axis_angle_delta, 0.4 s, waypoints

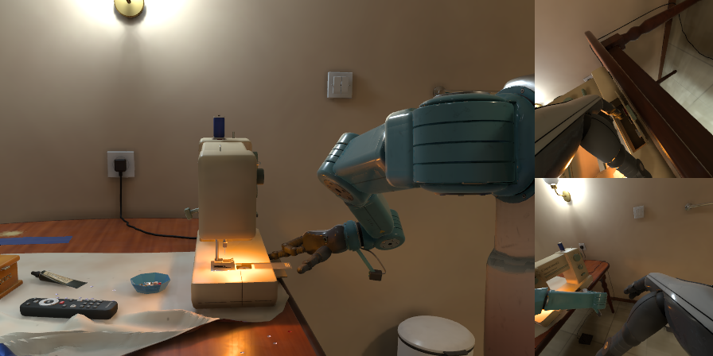R 446 -74 273, -3 74 -67, 100 -3 -9, 96, tips 15 -12 123, 21 106 124, 4 106 125. L 607 316 40, -40 88 -26, -91 -41 2, 68, tips 15 11 123, 17 -100 125, 6 -44 74. Camera -355 522 359, 98 -17 -14, -17 -99 1

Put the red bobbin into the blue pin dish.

right position: 0.0 0.0 0.0
left position: 1.0 -0.9 0.2; rotation: -0.46 -0.19 -0.87 1.5; gripper: 4.1; thumb: 0.0 -2.0 0.1; index: -0.1 2.0 0.0; middle: 0.0 0.0 0.0
